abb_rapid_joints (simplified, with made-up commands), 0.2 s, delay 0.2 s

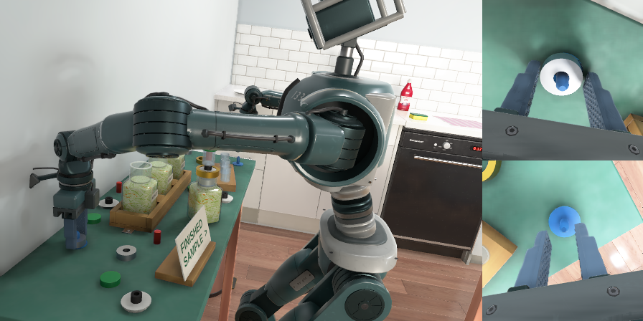R joints 123 112 -123 121 -105 88 -146, 295 -492 68, 13 -5 -99, -39 -92 -1, 26. L joints 96 32 -117 74 -78 68 -134, 553 219 21, 0 0 -100, 13 -99 0, 46. Torso joints 363. Base. Camera 145 936 485, 9 -95 -31, -98 -13 11
T_ROB_R: MoveAbsJ [123.2,112.2,-122.9,120.5,-105.3,88.0,-145.6], v10, fine, tool0;
T_ROB_R: g_MoveTo 26.3;
T_ROB_L: MoveAbsJ [95.7,32.0,-117.3,73.9,-77.6,68.2,-134.3], v10, fine, tool0;
T_ROB_L: g_MoveTo 46.3;
Set_torso [363.3];
Set_base [0.0,0.0,0.0];

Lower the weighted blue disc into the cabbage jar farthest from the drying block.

T_ROB_L: MoveAbsJ [97.1,32.3,-117.2,75.0,-78.0,69.2,-133.9], v30, fine, tool0;
Set_base [-0.2,-0.2,0.0];
